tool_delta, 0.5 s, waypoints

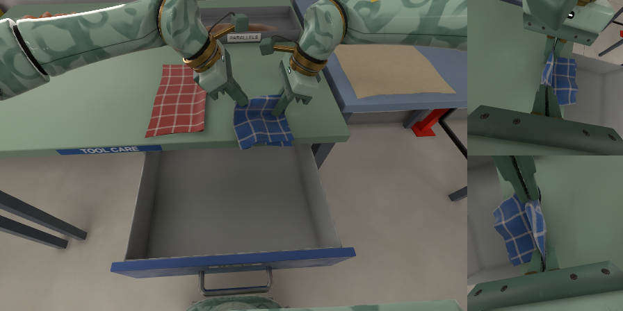R 105 385 394, -29 96 -2, -7 -1 100, 4. L 19 345 387, 56 83 4, 8 0 -100, 3. Base. Head -3 56. Camera 1271, 0 83 56, 100 0 0

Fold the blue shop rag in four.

R493535498500500500496 L506465504505500503497 B500500500
